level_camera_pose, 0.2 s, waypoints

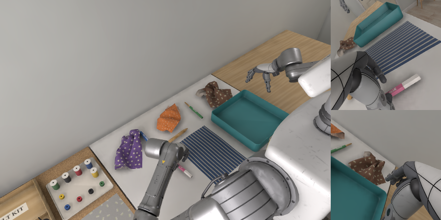R 435 809 985, 0 100 0, -62 0 79, 104, tips 9 -10 133, 25 112 135, 7 113 135, -11 113 131. L 19 954 621, 1 100 0, -72 0 -69, 13, tips 16 -30 122, 18 -72 124, 7 -47 80, -11 -44 71. Base. Camera 1783, -4 70 71, 100 5 0
R609702496500600500438500579104t500500500i500500500m500500500r500500500 L505739405501600500428500431013t500500500i500500500m500500500r500500500 B500500500

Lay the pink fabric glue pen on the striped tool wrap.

L505739405501600500428501430013t500499500
